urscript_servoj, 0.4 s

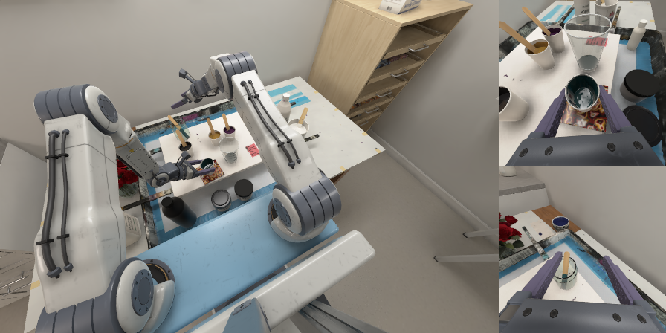R joints 0 67 61 84 36 69, 993 -37 302, 60 59 -54, 70 -71 0, 80. L joints -9 64 117 120 52 -1, 682 -42 154, 27 -73 -63, -94 -35 0, 58. Torso joints 848. Camera 222 -31 814, 47 -24 -85, -45 -89 0
servoj([-0.0082, 1.1642, 1.0663, 1.4660, 0.6297, 1.2107]) # right
rq_move(0) # right
servoj([-0.1492, 1.1163, 2.0479, 2.0957, 0.8995, -0.0254]) # left
rq_move(71) # left
set_torso([0.848])

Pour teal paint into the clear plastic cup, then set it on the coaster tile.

rq_move(1) # left
